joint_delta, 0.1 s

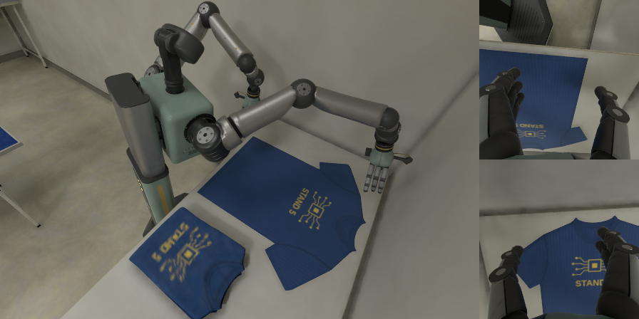R joints 118 8 116 58 57 39 -11, 628 -614 211, 10 -29 -95, -93 -38 2, 119, tips 0 -70 145, 23 67 147, 0 67 147, -23 102 129. L joints 134 5 -110 112 -58 35 41, 402 -41 193, 0 0 -100, 93 37 0, 119, tips 0 70 145, 23 -67 147, 0 -67 147, -23 -67 147. Torso joints 624. Base. Camera -225 -767 942, 43 53 -74, 82 -56 7

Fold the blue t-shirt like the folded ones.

R484496499510492480497483t500509500i500490500m500490500r500500500 L483495494505505477507483t500490500i500511500m500511500r500511500 B500500500
